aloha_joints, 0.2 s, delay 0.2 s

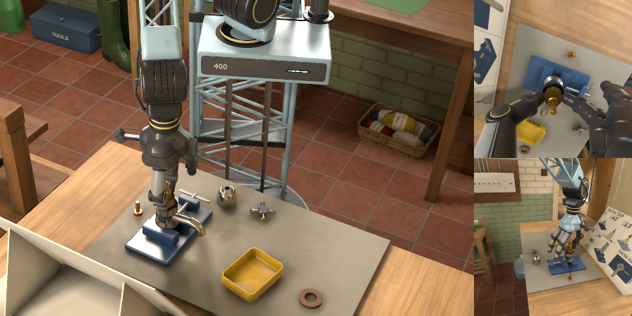R joints 42 35 41 104 -29 52 -160, 696 -131 131, 0 0 -100, -99 14 0, 30, tips 0 -27 175, 30 96 176, 0 26 178, -30 95 176. Torso joints 523. Base. Camera 1825 45 1144, -78 -2 -63, -6 100 4
[0.728, 0.613, 0.709, 1.807, -0.499, 0.908, -2.791, 0.20, 0.000, -0.027, 0.175, 0.030, 0.096, 0.176, 0.000, 0.026, 0.178, -0.030, 0.095, 0.176, 0.523, 0.000, 0.000, 0.000]

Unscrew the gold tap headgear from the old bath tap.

[0.648, 0.577, 0.593, 1.812, -0.410, 0.876, -2.384, 0.24, 0.000, -0.032, 0.175, 0.030, 0.100, 0.174, 0.000, 0.030, 0.177, -0.030, 0.100, 0.174, 0.523, 0.000, 0.000, 0.000]
